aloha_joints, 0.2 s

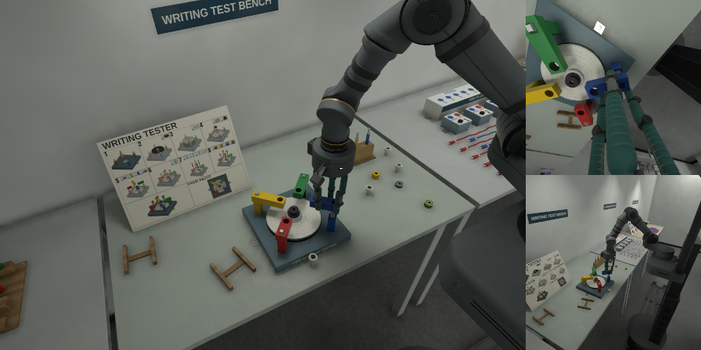R joints 21 -64 42 113 -7 29 50, 460 181 142, 0 0 -100, -26 -96 0, 41. Torso joints 865. Base. Camera -19 559 786, 70 -28 -66, -43 -90 -7
[0.364, -1.113, 0.727, 1.975, -0.122, 0.511, 0.879, 0.32, 0.865, 0.000, 0.000, 0.000]

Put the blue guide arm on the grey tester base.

[0.368, -1.117, 0.744, 1.976, -0.116, 0.489, 0.885, 0.27, 0.865, 0.000, 0.000, 0.000]
